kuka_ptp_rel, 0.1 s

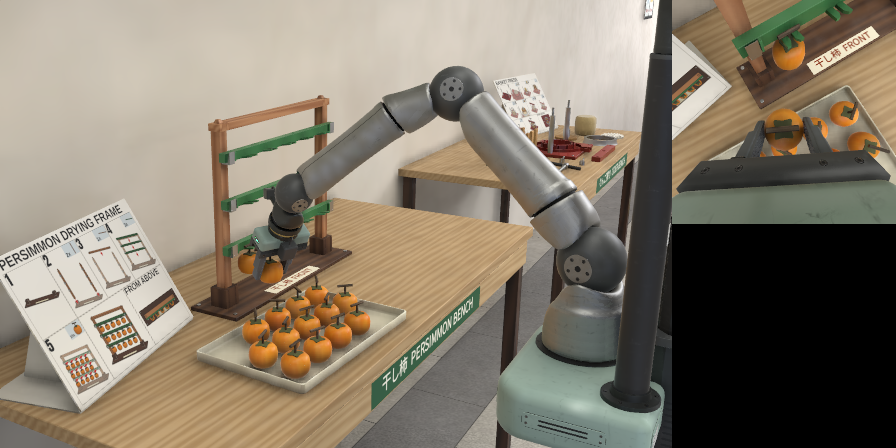R joints 11 41 28 93 -62 39 80, 693 28 125, 44 -23 -87, -45 -89 0, 53. Torso joints 503. Base. Camera -226 1328 714, 48 -83 -29, -86 -50 0

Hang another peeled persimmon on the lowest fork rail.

PTP_REL {A1 3.39, A2 1.06, A3 1.33, A4 -0.99, A5 0.68, A6 -2.01, A7 -6.76}
GRIP(51.3)
